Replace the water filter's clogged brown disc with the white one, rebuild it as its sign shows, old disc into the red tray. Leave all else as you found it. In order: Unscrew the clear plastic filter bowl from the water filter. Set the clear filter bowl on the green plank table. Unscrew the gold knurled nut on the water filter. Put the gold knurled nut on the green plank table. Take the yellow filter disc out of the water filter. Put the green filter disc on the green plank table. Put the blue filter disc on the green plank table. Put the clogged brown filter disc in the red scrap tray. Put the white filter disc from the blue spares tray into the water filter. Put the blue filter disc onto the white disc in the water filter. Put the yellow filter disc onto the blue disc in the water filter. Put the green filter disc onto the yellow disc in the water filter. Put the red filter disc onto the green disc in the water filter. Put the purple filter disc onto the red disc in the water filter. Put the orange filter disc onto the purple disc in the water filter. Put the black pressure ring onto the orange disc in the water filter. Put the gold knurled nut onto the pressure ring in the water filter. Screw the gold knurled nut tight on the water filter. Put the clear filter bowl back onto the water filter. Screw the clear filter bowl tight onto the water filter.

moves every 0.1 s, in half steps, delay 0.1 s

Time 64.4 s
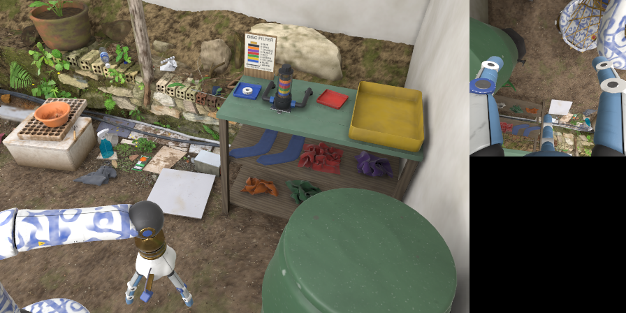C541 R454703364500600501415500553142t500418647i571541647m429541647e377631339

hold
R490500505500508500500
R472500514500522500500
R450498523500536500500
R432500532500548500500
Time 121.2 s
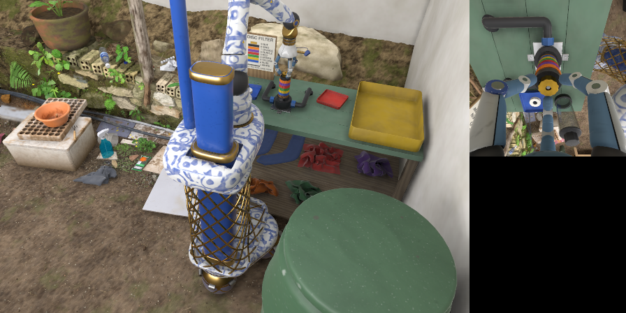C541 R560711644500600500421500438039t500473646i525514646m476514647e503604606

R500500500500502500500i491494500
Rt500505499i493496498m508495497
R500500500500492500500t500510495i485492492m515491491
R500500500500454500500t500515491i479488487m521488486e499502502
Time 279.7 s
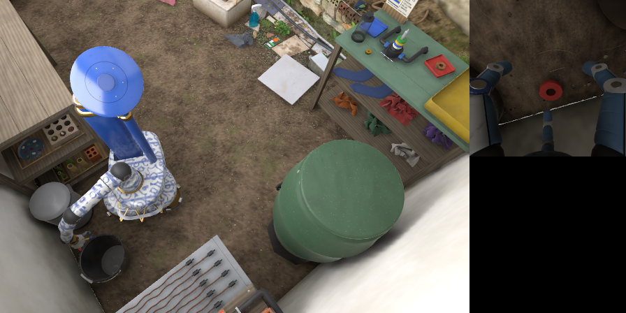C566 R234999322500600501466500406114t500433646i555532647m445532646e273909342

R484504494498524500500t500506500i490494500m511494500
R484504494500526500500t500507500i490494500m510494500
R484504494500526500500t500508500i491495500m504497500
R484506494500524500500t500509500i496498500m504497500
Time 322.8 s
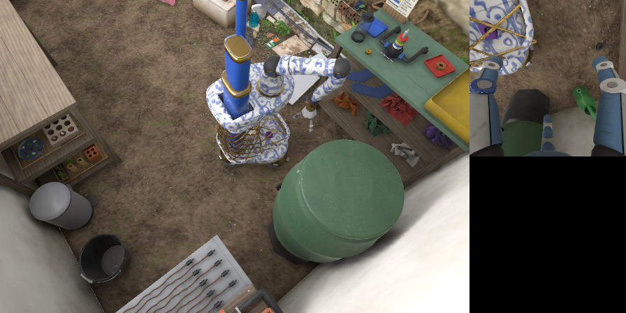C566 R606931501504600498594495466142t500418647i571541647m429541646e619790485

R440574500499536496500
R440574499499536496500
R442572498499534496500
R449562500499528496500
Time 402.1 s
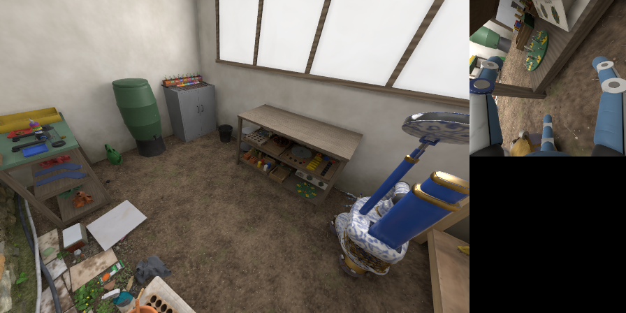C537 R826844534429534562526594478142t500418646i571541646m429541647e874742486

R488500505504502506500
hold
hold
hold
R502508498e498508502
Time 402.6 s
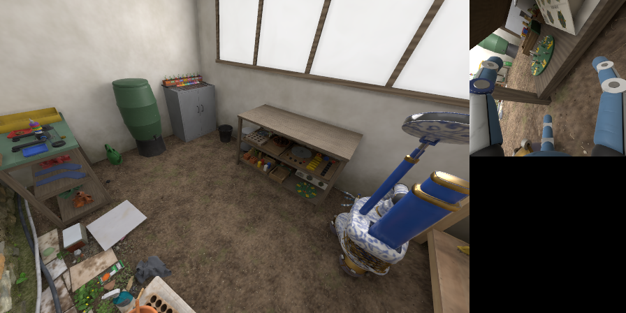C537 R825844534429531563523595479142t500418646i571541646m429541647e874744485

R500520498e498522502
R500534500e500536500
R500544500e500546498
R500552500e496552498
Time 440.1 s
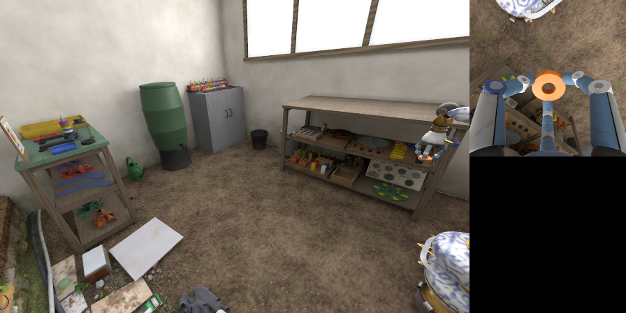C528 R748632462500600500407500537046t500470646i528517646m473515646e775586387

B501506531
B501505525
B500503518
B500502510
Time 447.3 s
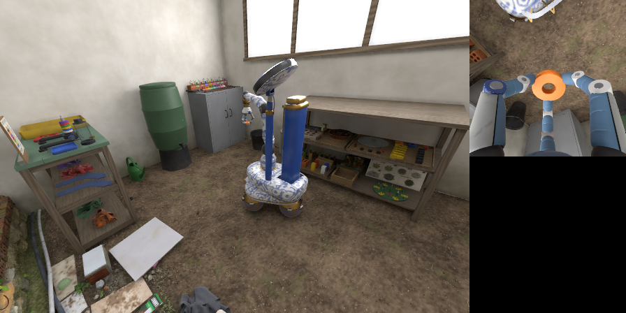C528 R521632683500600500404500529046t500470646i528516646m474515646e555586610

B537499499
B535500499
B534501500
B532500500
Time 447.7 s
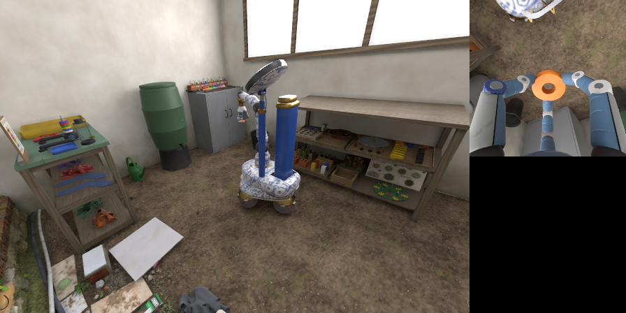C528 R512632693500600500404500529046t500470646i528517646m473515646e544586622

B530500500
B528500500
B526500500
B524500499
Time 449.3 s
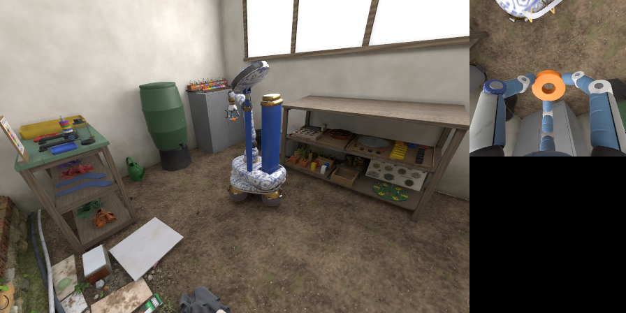C528 R491632715500600500404500529046t500470646i528517646m473515646e525586642

B506497510
B510496517
B514495524
B517493530
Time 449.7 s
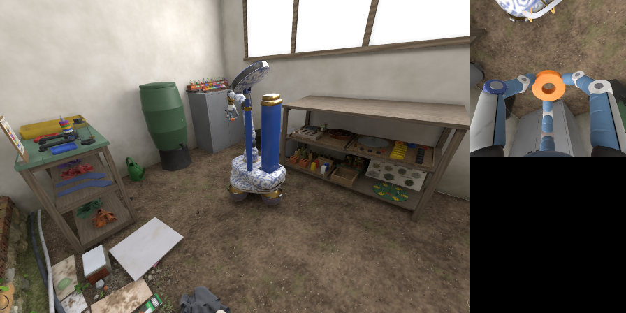C528 R486632716500600501403500526046t500470646i528517646m473515646e522586646

B521492536
B525491542
B529490549
Ri474484487m526485487 B531488554
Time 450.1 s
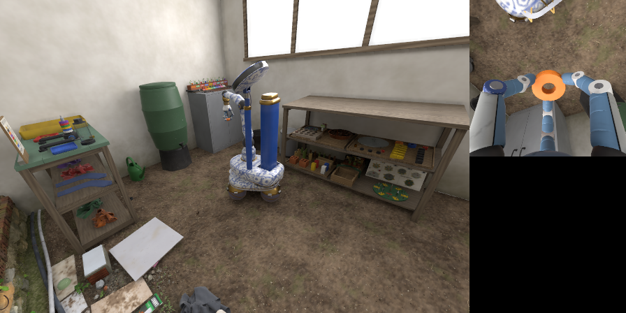C528 R472632719500600501401500514046t500470646i528517646m473515646e515586653

B534488558
B537487563
B540486567
B542485571
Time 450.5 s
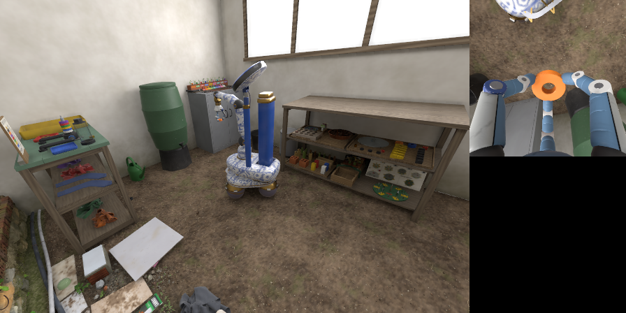C528 R449632720500600501400500496046t500470646i528517646m474515646e502586663

B544485575
B545485577
B547485579
B548484581
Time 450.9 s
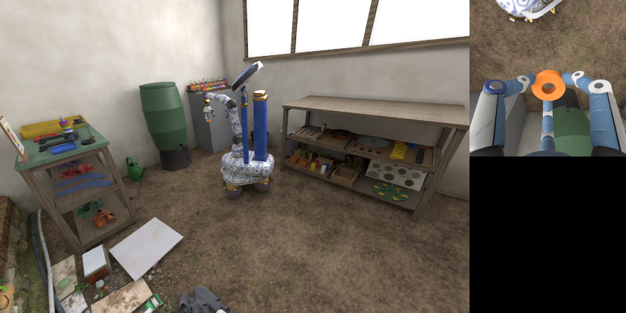C528 R420632714500600501404500473046t500470646i528517646m474515646e484586672

B550483584
B550483585
B550484584
B550484584
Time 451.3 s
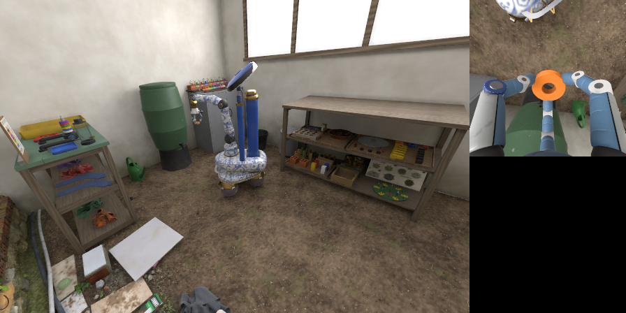C528 R390632701500600501413500450046t500470646i528517646m474515646e463586676

B550484584
B549484583
B547484581
B546484578
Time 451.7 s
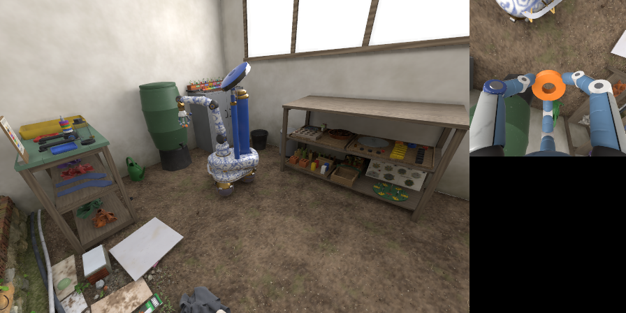C528 R364632681500600501429500430046t500470646i528517646m474515646e442586675

B545485576
B543486572
B540486569
B538486566
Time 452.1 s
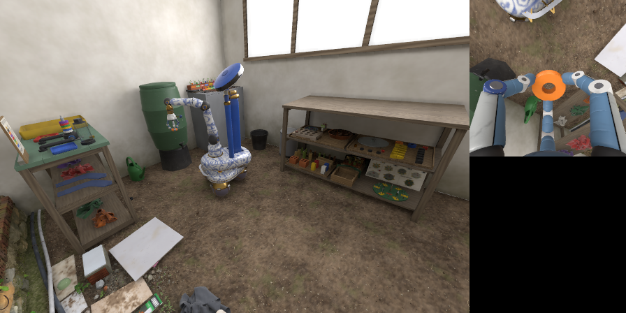C528 R347632658500600500446500416046t500470646i528517646m474515646e423586670

B536487561
B533489555
B529490550
B526490545
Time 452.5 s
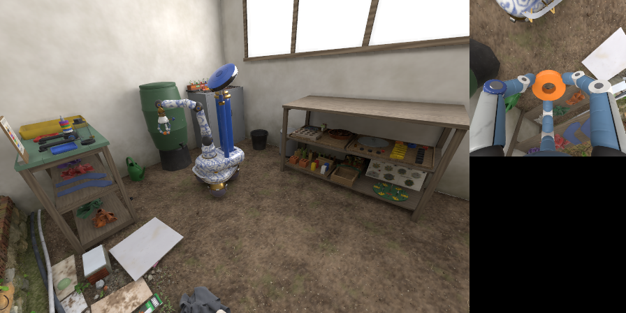C528 R336632637500600500463500407046t500470646i528517646m474515646e411586663

B523491539
B520492533
B515494527
B511495521
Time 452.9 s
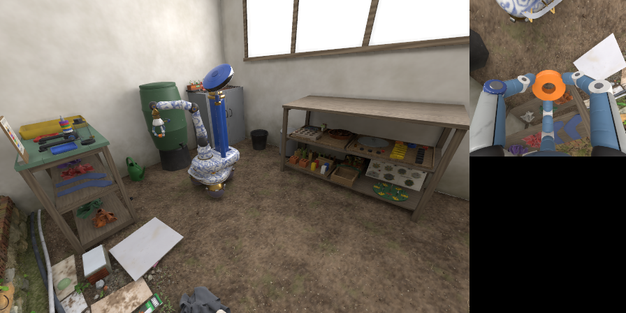C528 R332632623500600500473500404046t500470646i528517646m474515646e403586658

B508497514
B505498507
hold
hold
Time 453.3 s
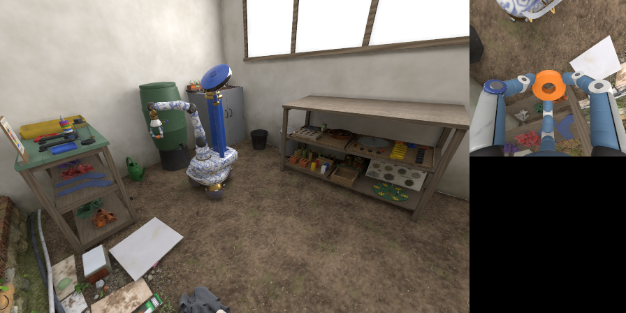C528 R331632618500600500477500403046t500470646i528517646m474515646e401586656

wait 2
R500498500
R500494500e500494500
R500486500e500486500
R500480500e500478500
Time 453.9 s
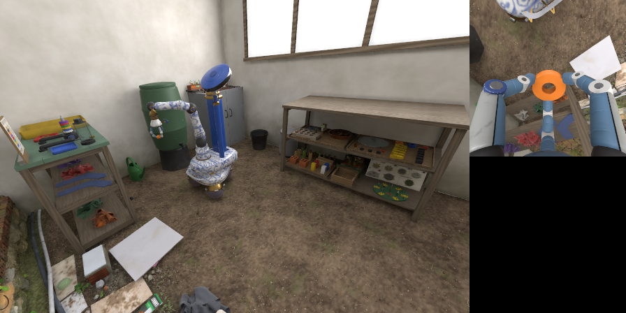C528 R331631618500600500477500403046t500470646i528517646m474515646e401584656

R500474500e500474500
R500468500e500468500
R500462500e500462500
R500456500e500458498
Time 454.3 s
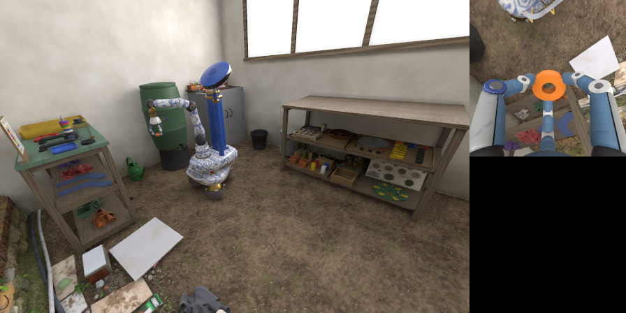C528 R331625618500600500477500403046t500470646i528517646m474515646e401577656

R500450500e500458498
R500446500e500458496
R498454502e500458498
R500460500e500458500
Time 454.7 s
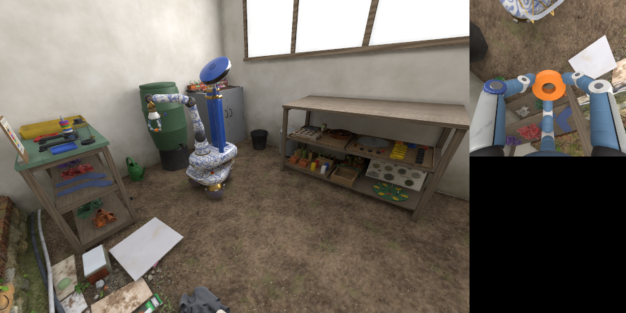C528 R331613618499600500477500403046t500470646i528517646m474515646e401568656

R500458500e500458502
R500458500e500458500
R500458500e500458500
R500458500e500458500
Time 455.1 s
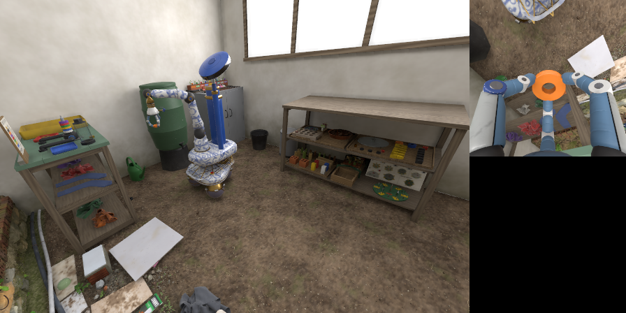C528 R331605618500600500477500403046t500470646i528517646m474515646e401559656

R500460500e500458502
R500458500e500458500
R500456500e500458498
R500456500e500458500
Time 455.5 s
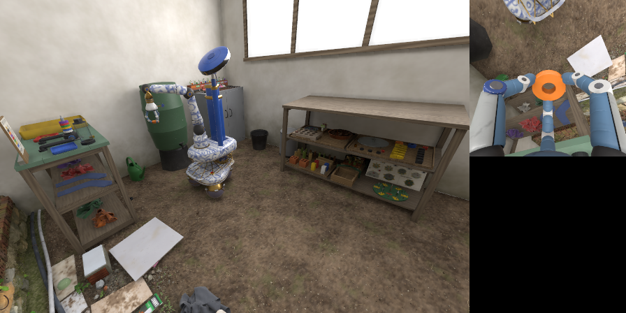C528 R331596618500600500477500403046t500470646i528517646m474515646e401550656

R500460500e500458502
R500458500e500458500
R500458500e500458500
R500460500e500458500
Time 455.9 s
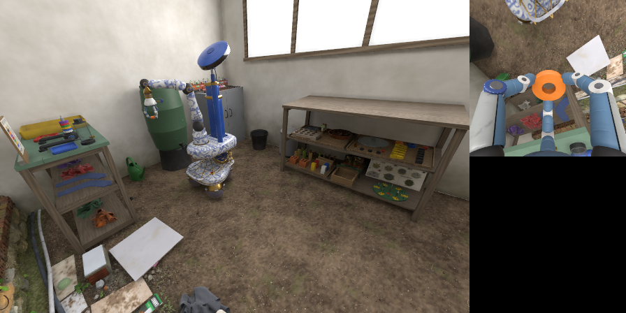C528 R331586618499600500477500403046t500470646i528517646m474515646e401541656

R500456500e500458500
R500456500e500458500
R500460500e500458500
R500458500e500458500
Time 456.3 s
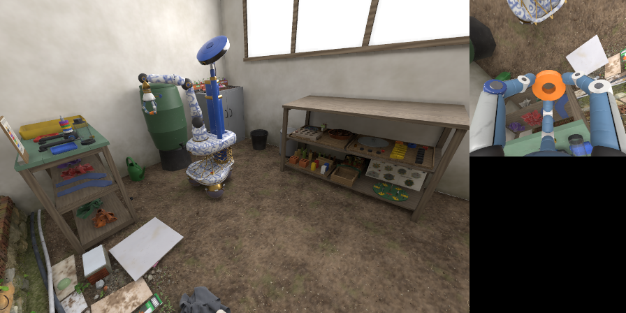C528 R331577618500600500477500403046t500470646i528517646m474515646e401532656

R500458500e500458500
R500456500e500458500
R500458500e500458500
R500458500e500458500
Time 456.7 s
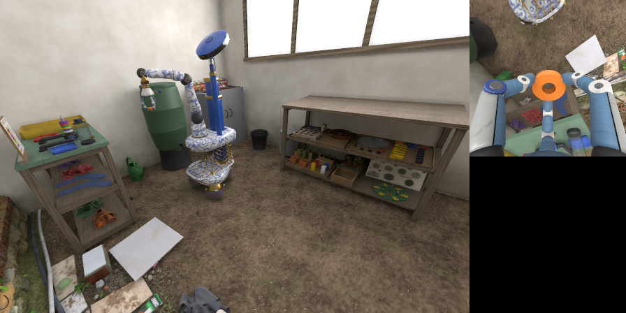C528 R331568618499600500477500403046t500470646i528517646m474515646e401522656

R500458500e500458500
R500458500e500458500
R500458500e500458500
R500460500e500458500
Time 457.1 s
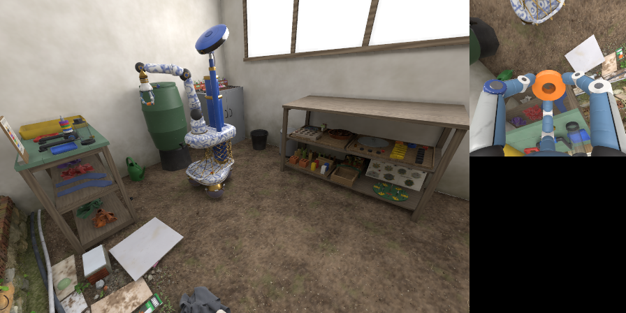C528 R331559618500600500477500403046t500470646i528517646m474515646e401513656

R500458500e500458500
R500458502e500458500
R500458502e500460500
R500458500e500460500
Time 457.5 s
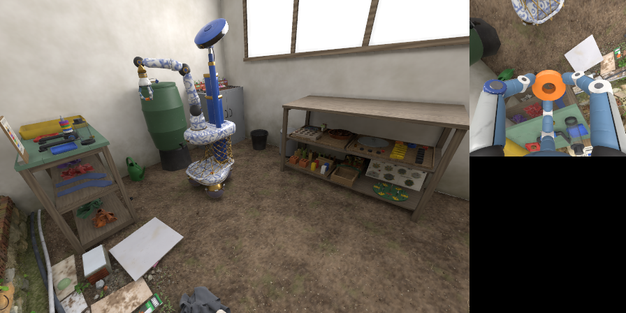C528 R331550618500600500477500403046t500470646i528517646m474515646e401504656

R500460500e500460500
R500460500e500460500
R500462500e500460500
R500466500e500460502
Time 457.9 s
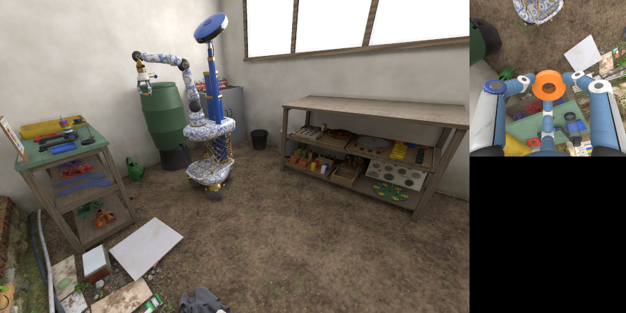C528 R331541618499600500477500403046t500470646i528517646m474515646e401495656

R500470500e500460504
R500476500e500468504
R500484498e500482502
R500490500e500492500
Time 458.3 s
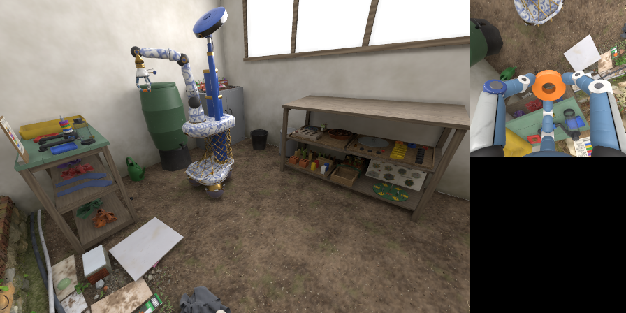C528 R331535618499600500477500403046t500470646i528517646m474515646e401489656

hold
hold
hold
B501499500
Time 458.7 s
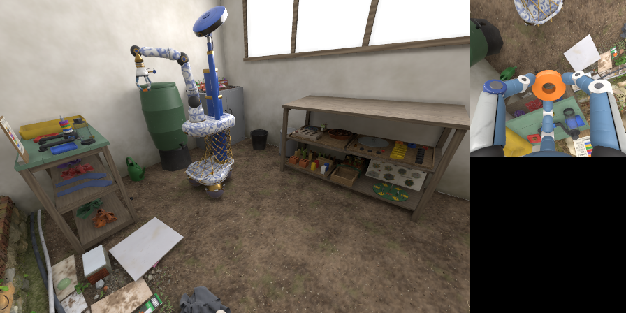C528 R331535618499600500477500403046t500470646i528517646m474515646e401488656

B504498500
B509495500
B514492499
B519488499
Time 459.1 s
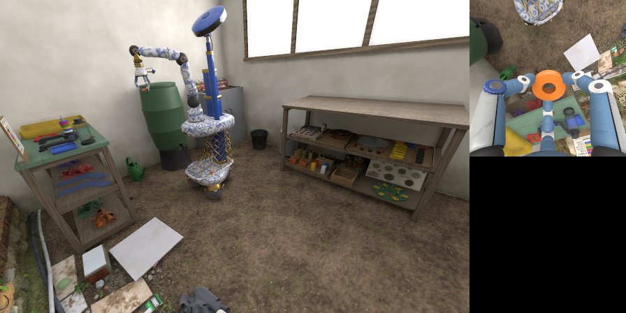C528 R327535617499600500477500403046t500470646i528517646m474515646e397488655

B523486499
B527483499
B531481498
B536479498
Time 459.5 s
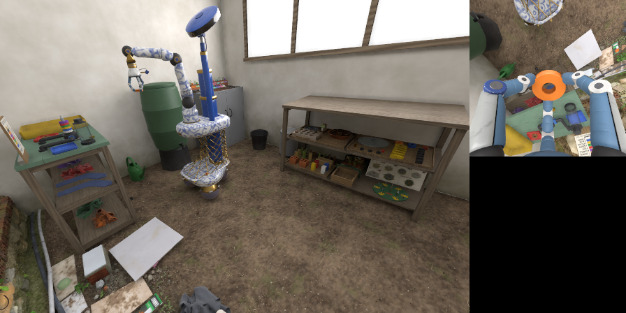C528 R314535614499600500476500403046t500470646i528517646m474515646e384488652

B539477498
B542474498
R498500500t501521491i473485487m525484487 B544473497
B546472497
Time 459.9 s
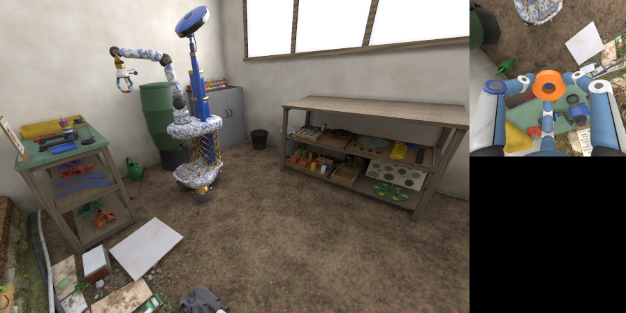C528 R293535609499600500476500403046t500470646i528517646m474515646e364488646

B548471498
B549471498
B550470497
B550470497
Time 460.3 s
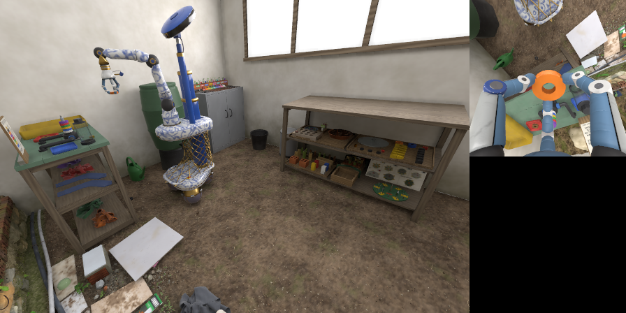C528 R268535603499600500475500403046t500470646i528517646m473515646e340488640

B549470498
B549470498
B547471497
B546472497
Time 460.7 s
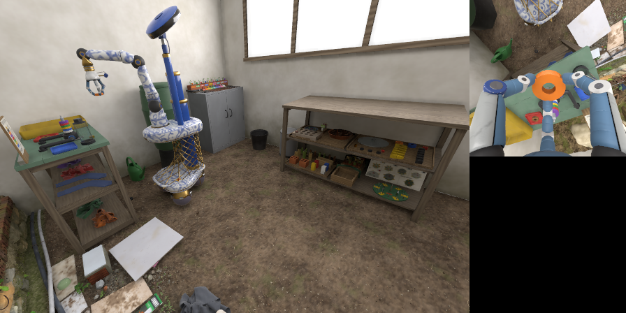C528 R244535598500600500474500403046t500470646i528517646m473515646e315488634

B543474498
B540476498
B537478498
B534480498
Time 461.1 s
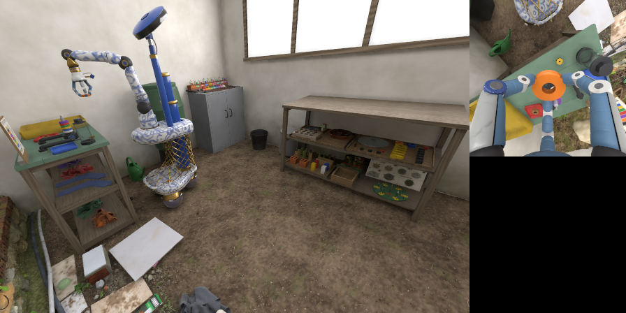C528 R223535593500600500474500404046t500470646i528517646m473515646e295488629

B530482499
B526484499
B522487499
Rt501521491m525485488 B517490499
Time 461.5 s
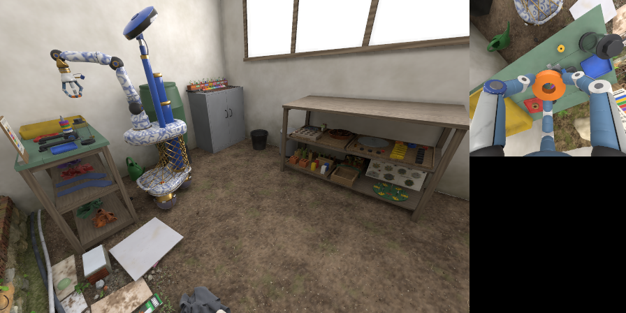C528 R210535590500600500473500404046t500470646i528517646m473515646e282488626

B512493499
B507496500
hold
hold
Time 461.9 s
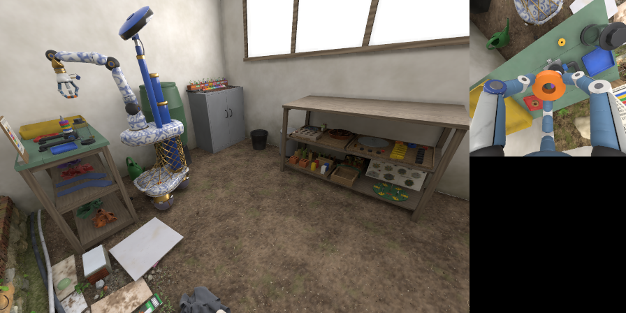C528 R206535589500600500473500404046t500471646i528517646m473515646e278488625

hold
hold
R478512486
R454526469
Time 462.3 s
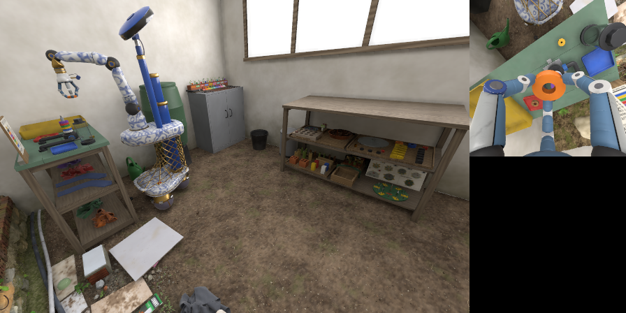C528 R204536589499600500473500404046t500471646i528517646m473515646e277489622

R435540453
R424546448
R418550444
R418550444
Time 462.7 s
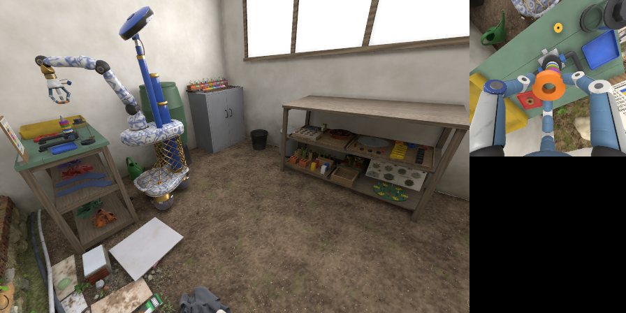C528 R189545577500600501473501404046t500471646i528517646m473515646e265496600

R429544453
R444534464
R470518479t501521491i474483487m526486488
hold
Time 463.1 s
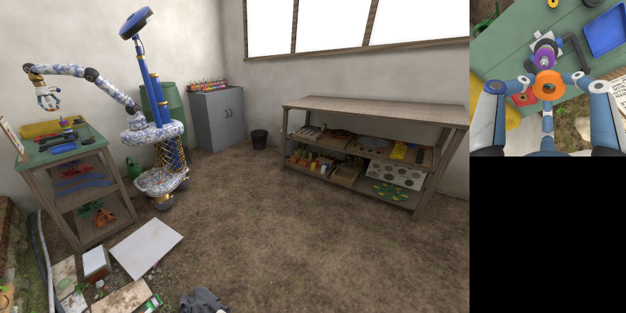C528 R177553570500600501473501404046t500471646i528517646m473515646e254504592

hold
hold
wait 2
R500498500
R500496500
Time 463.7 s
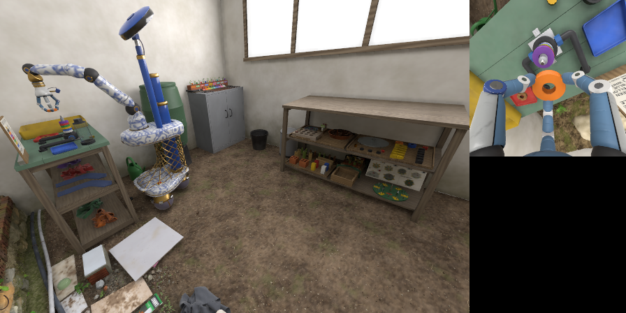C528 R177553570500600500473500404046t500471646i528516646m474516646e254504592

hold
hold
hold
R511510509
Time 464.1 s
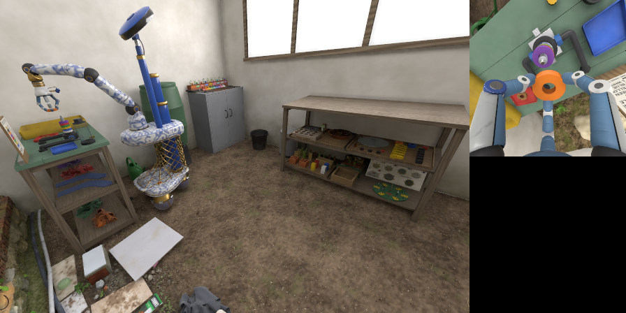C528 R177552570500600500473500404046t500471646i528516646m474516646e254504592

R524522518
R528526521
R522526518500500498500e525488505
R511526511
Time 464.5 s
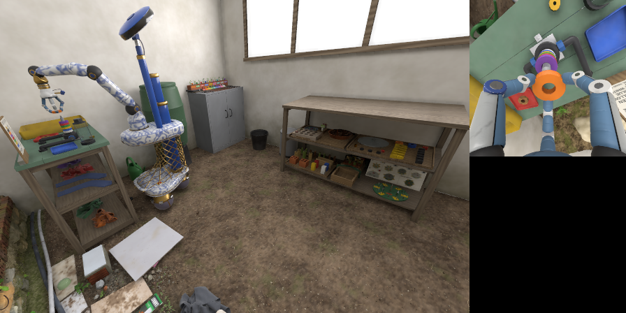C528 R182558573500600500473500404046t500471646i528516646m474516646e260500594

R504526504t501521491i473485487m525484487
R500530500
R500534500
R500534500
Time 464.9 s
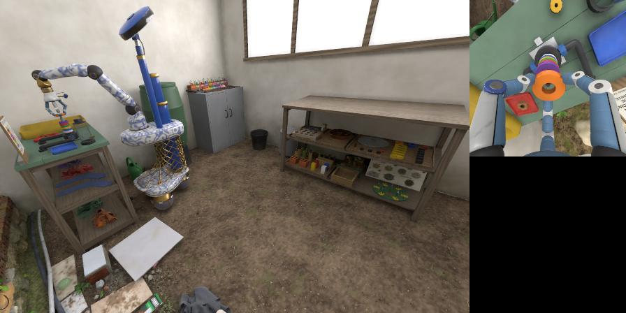C528 R182566574500600500473500404046t500471646i528517646m473515646e261500594

R500534500
R500530500
R502522500
R502510500
